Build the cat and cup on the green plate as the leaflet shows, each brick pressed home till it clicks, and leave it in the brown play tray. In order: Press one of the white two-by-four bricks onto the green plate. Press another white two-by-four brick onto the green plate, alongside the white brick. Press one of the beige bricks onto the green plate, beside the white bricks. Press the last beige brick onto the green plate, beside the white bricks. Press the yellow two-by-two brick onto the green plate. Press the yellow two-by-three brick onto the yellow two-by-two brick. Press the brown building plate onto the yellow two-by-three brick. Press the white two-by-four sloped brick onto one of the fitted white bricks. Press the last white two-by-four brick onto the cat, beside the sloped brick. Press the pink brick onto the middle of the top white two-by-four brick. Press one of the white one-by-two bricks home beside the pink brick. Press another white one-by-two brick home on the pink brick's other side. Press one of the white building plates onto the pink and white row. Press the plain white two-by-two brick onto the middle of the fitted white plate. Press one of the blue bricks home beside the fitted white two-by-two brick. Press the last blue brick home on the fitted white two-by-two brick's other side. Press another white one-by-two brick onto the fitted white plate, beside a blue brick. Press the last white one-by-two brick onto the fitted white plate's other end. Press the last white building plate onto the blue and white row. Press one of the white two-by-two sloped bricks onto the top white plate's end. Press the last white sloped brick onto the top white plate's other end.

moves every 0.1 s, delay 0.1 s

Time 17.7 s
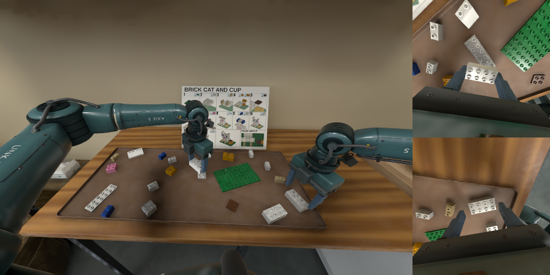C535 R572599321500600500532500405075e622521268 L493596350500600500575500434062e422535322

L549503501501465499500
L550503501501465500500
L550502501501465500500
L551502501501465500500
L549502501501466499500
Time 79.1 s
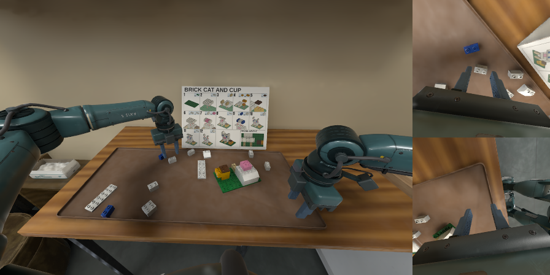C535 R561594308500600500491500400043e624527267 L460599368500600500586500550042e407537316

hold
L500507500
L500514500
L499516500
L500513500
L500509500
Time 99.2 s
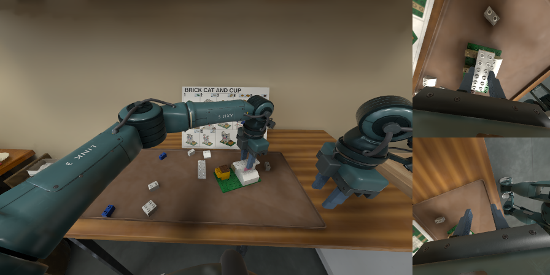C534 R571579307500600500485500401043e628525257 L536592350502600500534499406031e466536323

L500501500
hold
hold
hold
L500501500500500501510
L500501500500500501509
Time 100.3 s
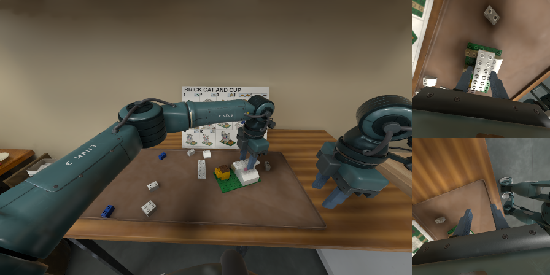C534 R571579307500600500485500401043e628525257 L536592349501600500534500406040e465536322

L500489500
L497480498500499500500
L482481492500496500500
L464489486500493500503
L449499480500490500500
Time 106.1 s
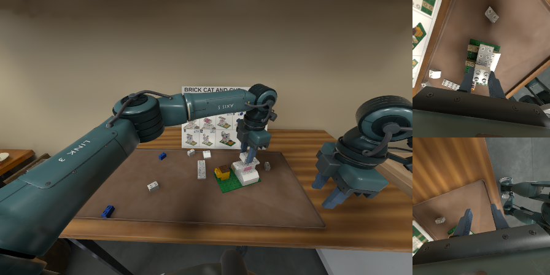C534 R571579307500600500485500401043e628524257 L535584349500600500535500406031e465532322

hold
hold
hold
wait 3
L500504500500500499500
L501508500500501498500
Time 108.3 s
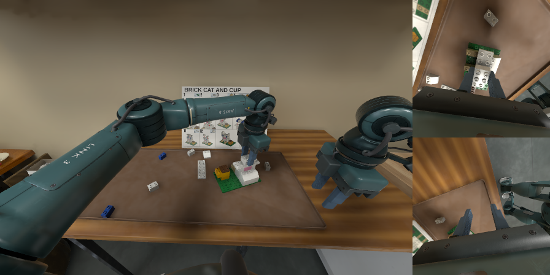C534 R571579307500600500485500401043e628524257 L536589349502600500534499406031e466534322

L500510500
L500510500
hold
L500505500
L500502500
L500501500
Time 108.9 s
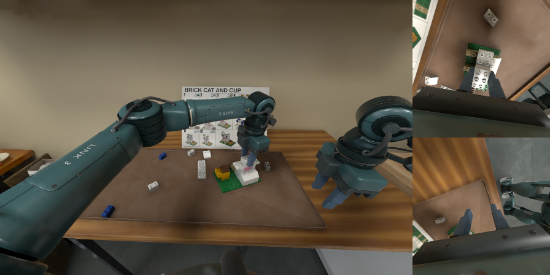C534 R571579307500600500485500401043e628524257 L536590349502600500534499406031e466535322

hold
hold
R500500500 L500501500500500500510
L500501500500500500509
hold
hold
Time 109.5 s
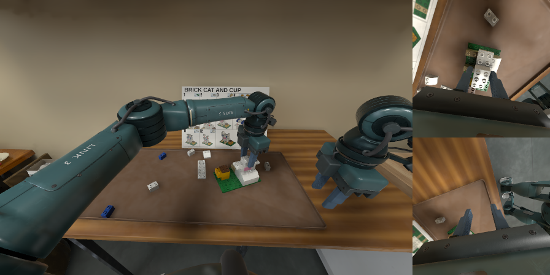C535 R571579307500600500485500401043e628524257 L536590349502600500534499406040e465535322

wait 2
L500494500
L500484500
L494478502500502500500
L483478505500505500500
L467486509500510501503
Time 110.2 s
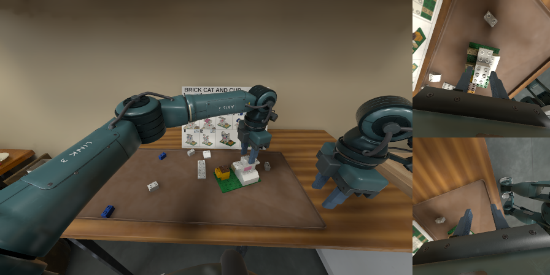C534 R571579307500600500485500401043e628524257 L535584350502600500533499406040e465532322

L453499514499514501500
L445509516499516500500
L443514516499517500500
L444514516500517501500e454505500
L445514516500516501500e455503496
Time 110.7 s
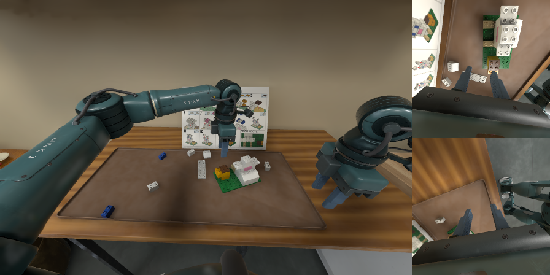C535 R571579307499600500485500401043e628524257 L510584356501600500508500400043e442532325

L444514516499516500500e456507494
L444514516499517500500
L444514517500517500500
L445514517500516501500
L445514516500516501500
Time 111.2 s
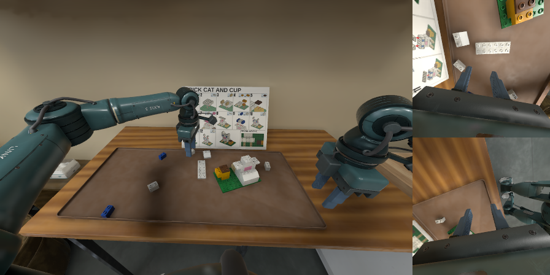C535 R571579307499600500485500401043e628524257 L480591365501600500477500403043e419536321

L444514516500517500500
L451512515500515500500
L464509511500511500500
L477506507500508501500
L486503504
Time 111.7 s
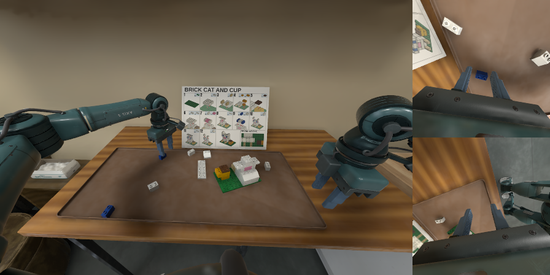C535 R571579307500600500485500401043e628524257 L453598372500600500452500412043e405540315

L493501502500502500500
L498501501
hold
hold
hold
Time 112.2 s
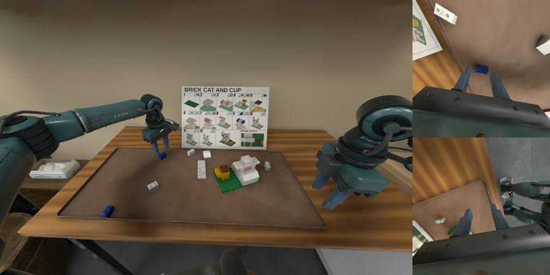C535 R571579307500600500485500401043e628524257 L449599373500600500448500415043e403540314

hold
L500507499
L499514498
L499518499
L499517500
L500512500
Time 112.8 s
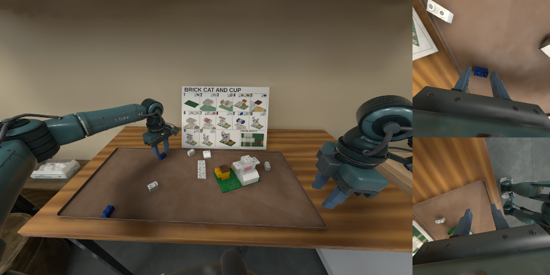C534 R571579307500600500485500401043e628524257 L449604373500600500448500414043e403542314

L500506500500501500460
L500502500500501500460
L500501500500500500460
L500500500500500500467
hold
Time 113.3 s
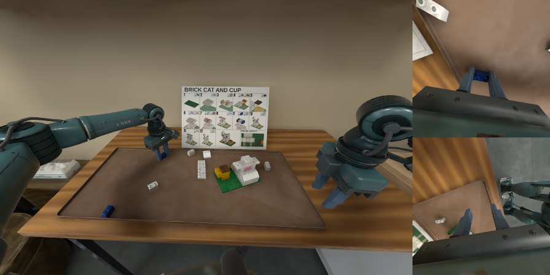C534 R571579307500600500485500401043e628524257 L448608373500600500448500415031e403544314

hold
L500498500
L500489500
L502478499500499500500
L514474496500496500500
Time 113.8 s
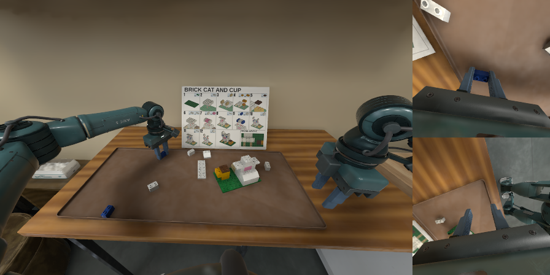C535 R571579307500600500485500401043e628524257 L448604373500600500448500415031e403543314

Re500500500 L528475493500492500500e513486507
L545479490500488501500
L555483487500485501500
L560485485500483500500
L560485485500483500500
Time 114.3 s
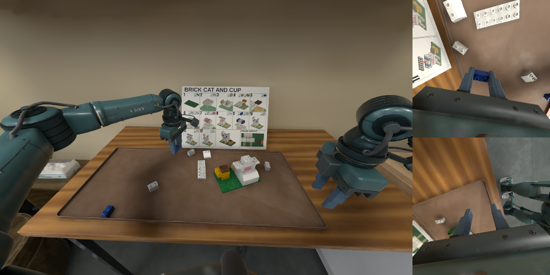C535 R571579307500600500485500401043e628524257 L470593368499600500466500406031e412537319

L560486486501483500500
L560486486501483500500
L561485485501483500500
L560485486501483500500
L560485486501483499500
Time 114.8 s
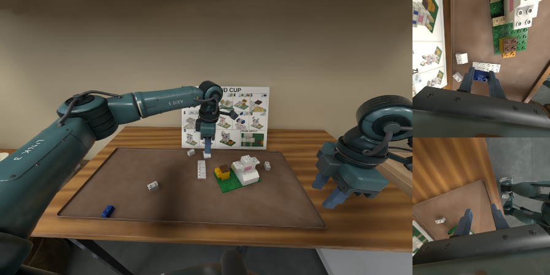C535 R571579307500600500485500401043e628524257 L503585361499600500497500400031e435533325

L560486486500483499500
L562491485500483499500
L560497486501484500500
L546501490501488500500
L532504493501491499500
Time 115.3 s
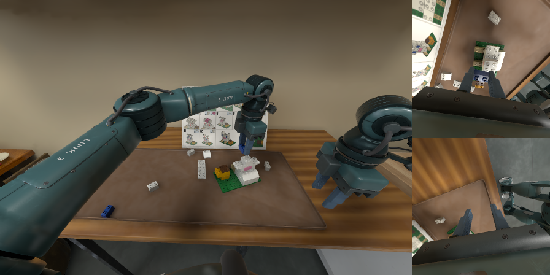C535 R571579307500600500485500401043e628524257 L535580353499600499527500404031e466530321

L517505497501495499500
L508505499
L503503500500499500500
hold
hold
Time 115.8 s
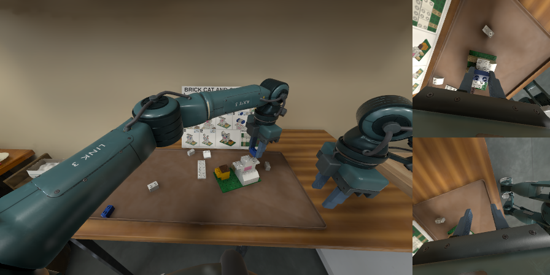C535 R571579307500600500485500401043e628524257 L542582352500600500534500406031e476531318

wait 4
L502504499500500499500
L503509499499501498500
L501514499
L498516500
L498513500
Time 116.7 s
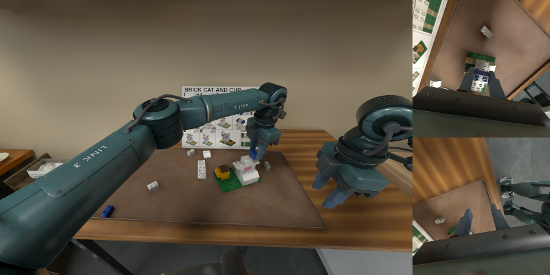C534 R571579307500600500485500401043e628524257 L543585351501600499533499406031e475533318

L499507500
hold
hold
hold
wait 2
L500504500
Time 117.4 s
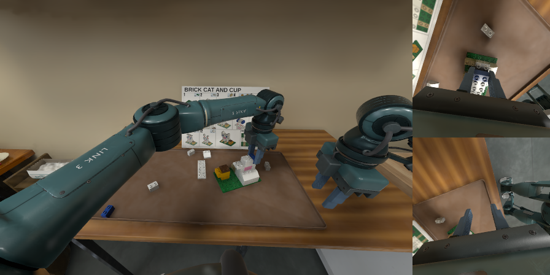C534 R571579307500600500485500401043e628524257 L542589351501600499533499406031e475535319

L500508500500499500500
L500507500
hold
L500503500
L500501500
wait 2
L500501500500500500510
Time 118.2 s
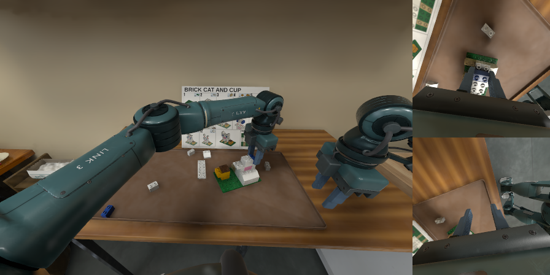C534 R571579307500600500485500401043e628524257 L542590351501600499534499406031e474536319

L500501500500500500509
hold
hold
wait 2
L500493500
L500483500
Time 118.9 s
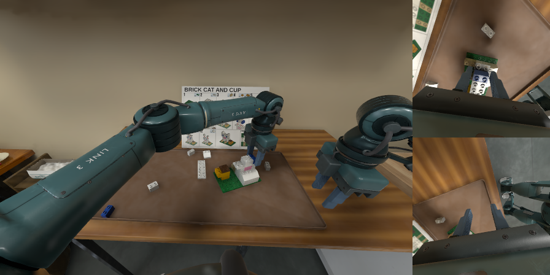C535 R571579307500600500485500401043e628524257 L542590351501600499534499406040e474536319

L493477497500501500500
L481477493500502500500
L464484489500504500503
L449495484500505501500e442492514
L440504481499506501500e433496510
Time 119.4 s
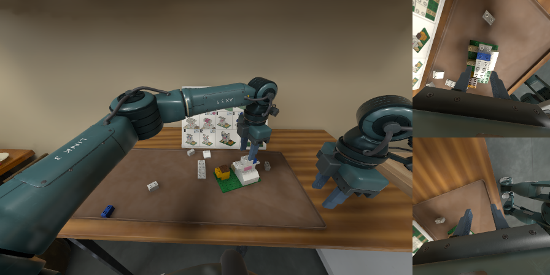C534 R571579307499600500485500401043e628524257 L532580348502600500530499405043e464530322

L438509479499507501500
L439512479499507500500
L438513479499507501500
L439512480499507501500
L438512479499507501500
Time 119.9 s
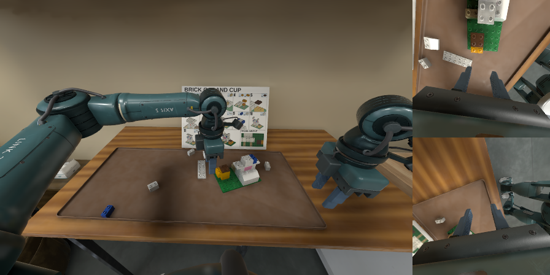C535 R571579307499600500485500401043e628524257 L499585337501600500518500402043e429531323

L438512479499507500500
L439513480499507500500
L439513480499507501500
L440512480499507501500
L440512480499507500500
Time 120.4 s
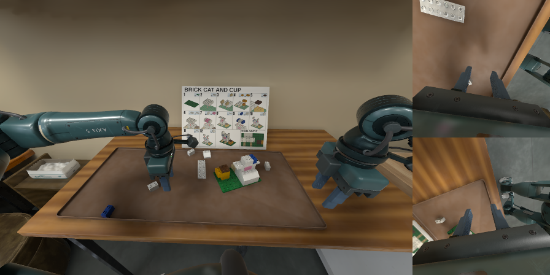C535 R571579307499600500485500401043e628524257 L466591326501600500505500400043e396536309

L439512479499507500500
L441511480500507501500
L440512480500507501500
L448510483499506500500
L462507487499504500500
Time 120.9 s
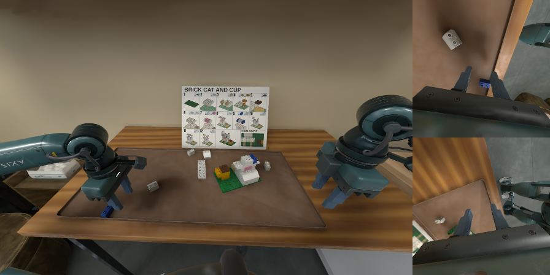C534 R571579307499600500485500401043e628524257 L433597314500600500492500400043e372541278

L475505493500503500500
L485503496
L492502498
hold
L500500500
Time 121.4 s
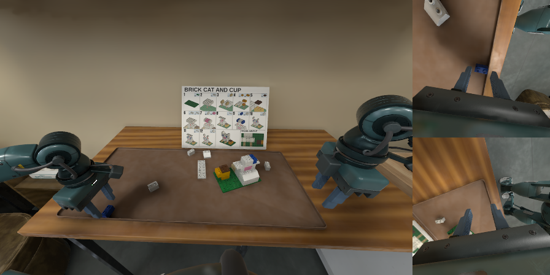C534 R571579307500600500485500401043e628524257 L423599311500600500488500401043e367541261

hold
hold
L500500500
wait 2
L497507500500501500500
L494514500
L495513500500501500500
L498508500
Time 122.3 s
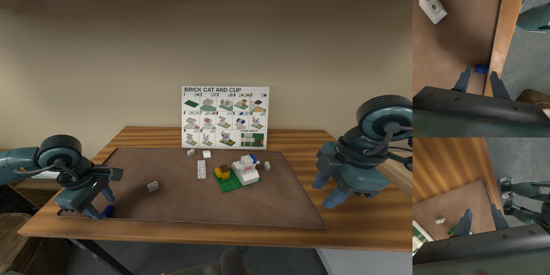C534 R571579307500600500485500401043e628524257 L422602311500600500487500401043e367541261

L500505501
L501503500500500500460
L501502500500500500460
L500501500500500500461
L500500500
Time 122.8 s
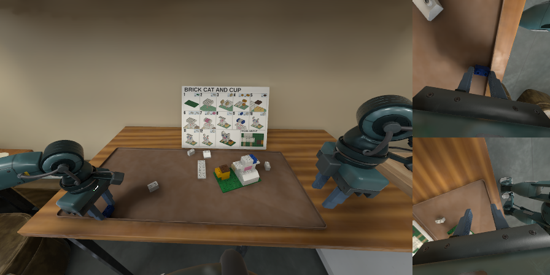C534 R571579307500600500485500401043e628524257 L421605311500600500487500401032e367541261

L500498500
L500489500
L502479500
L514476504500498500500
L528477510500496501500
